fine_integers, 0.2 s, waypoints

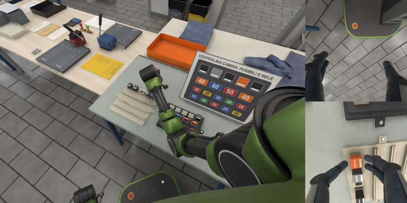R 592 -221 850, -5 6 -100, -65 76 7, 38, tips 0 -28 145, 12 27 146, -12 27 146. L 129 253 630, 4 2 -100, -99 11 -4, 126, tips 0 75 145, 12 -74 147, -12 -74 147. Base. Head -21 56. Camera 98 -25 1566, 52 -20 -83, -35 -94 0
59239,-22136,84988,10817,-29203,-1079,3822,0,-2819,14546,1152,2680,14625,-1152,2746,14615,12913,25330,63026,-20629,23107,-131,12610,0,7517,14544,1151,-7407,14654,-1151,-7407,14654,0,0,0,-3605,9811

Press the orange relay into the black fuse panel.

59206,-22159,84704,10829,-29221,-1073,3772,0,-2812,14550,1152,2690,14619,-1151,2689,14608,12939,25335,63014,-20630,23109,-137,12610,0,7519,14542,1152,-7410,14652,-1152,-7410,14652,1,-9,0,-3617,9818
